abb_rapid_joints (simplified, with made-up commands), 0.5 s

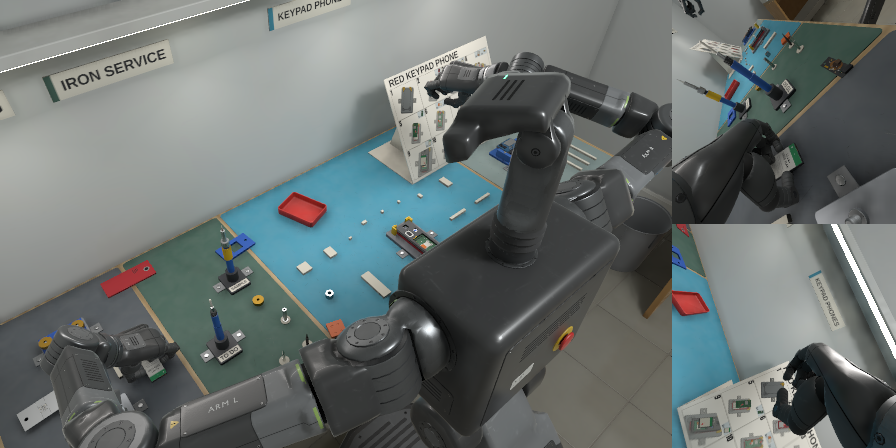R joints 55 93 -40 120 74 -40 -3, 479 -396 1089, 52 -20 -83, 76 55 35, 4, tips 17 33 106, 18 61 108, 6 43 74, -10 40 66, -22 39 59. L joints 66 72 -83 74 128 -65 -108, 436 438 803, 17 0 -99, 0 100 0, 18, tips 17 -23 106, 17 -69 108, 6 -44 73, -10 -40 65, -21 -39 58. Torso joints 276. Base. Camera -195 475 1743, 55 -44 -71, -63 -78 1
T_ROB_R: MoveAbsJ [55.2,92.9,-40.1,119.7,73.7,-40.1,-3.0], v10, fine, tool0;
T_ROB_R: g_MoveTo 4.2;
T_ROB_R: Set_thumb [17.4,33.1,106.4];
T_ROB_R: Set_index [18.0,61.2,107.7];
T_ROB_R: Set_middle [6.4,43.4,73.9];
T_ROB_R: Set_ring [-9.6,39.9,65.5];
T_ROB_R: Set_little [-21.6,39.1,59.2];
T_ROB_L: MoveAbsJ [66.2,72.2,-83.0,73.8,128.3,-65.4,-107.8], v10, fine, tool0;
T_ROB_L: g_MoveTo 18.0;
T_ROB_L: Set_thumb [16.8,-23.3,106.3];
T_ROB_L: Set_index [17.4,-68.7,107.6];
T_ROB_L: Set_middle [6.4,-43.9,73.0];
T_ROB_L: Set_ring [-9.6,-40.1,64.7];
T_ROB_L: Set_little [-21.4,-39.1,58.4];
Set_torso [275.6];
Set_base [0.0,0.0,0.0];

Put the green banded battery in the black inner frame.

T_ROB_R: MoveAbsJ [55.2,92.9,-40.1,119.8,73.6,-40.1,-3.0], v10, fine, tool0;
T_ROB_R: Set_thumb [17.3,33.2,106.4];
T_ROB_R: Set_index [18.1,61.2,107.6];
T_ROB_R: Set_middle [6.4,43.5,74.1];
T_ROB_R: Set_ring [-9.6,39.9,65.6];
T_ROB_R: Set_little [-21.5,39.1,59.2];
T_ROB_L: MoveAbsJ [67.7,73.4,-82.2,75.5,127.4,-66.8,-105.7], v30, fine, tool0;
T_ROB_L: g_MoveTo 2.4;
T_ROB_L: Set_thumb [16.8,-27.9,104.8];
T_ROB_L: Set_index [17.3,-63.8,106.1];
T_ROB_L: Set_middle [6.4,-43.9,67.0];
T_ROB_L: Set_ring [-9.5,-40.1,58.7];
T_ROB_L: Set_little [-20.5,-39.7,54.5];
Set_base [0.1,0.1,0.0];
